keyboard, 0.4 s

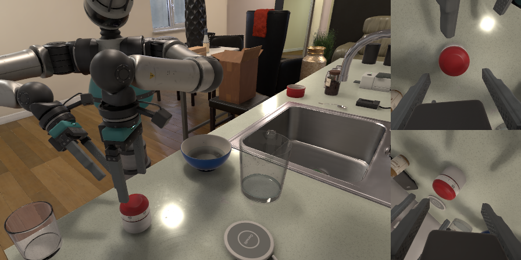R -217 329 464, 65 69 -31, -8 47 88, 80. L -141 319 412, 0 100 1, 19 -1 98, 80. Camera 437, -2 45 89, 100 4 0

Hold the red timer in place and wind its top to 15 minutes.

R> d2 f16 s6 i5 e8 l11
